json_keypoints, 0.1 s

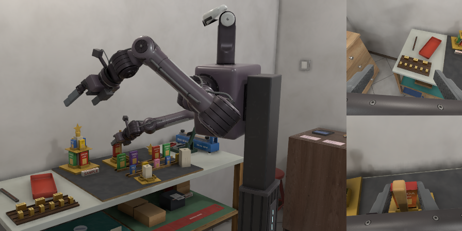R 745 -143 116, 81 -25 -53, -30 -96 0, 44. L 323 504 468, 80 7 -60, 1 -99 -11, 110. Base. Camera -529 1318 653, 52 -83 -19, -85 -53 1
{"right": {"points": [648.1, -113.2, 180.2, 754.6, -112.9, 116.4, 735.7, -173.9, 116.5]}, "left": {"points": [227.1, 495.7, 539.9, 323.4, 439.7, 461.1, 322.2, 568.9, 475.1]}, "base": [0.0, 0.0, 0.000]}

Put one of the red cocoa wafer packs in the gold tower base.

{"right": {"points": [647.7, -113.8, 173.3, 754.0, -114.3, 109.5, 735.7, -173.5, 109.6]}, "left": {"points": [227.2, 495.6, 539.9, 323.5, 439.8, 460.9, 322.3, 569.0, 475.1]}, "base": [-0.1, -0.1, 0.000]}
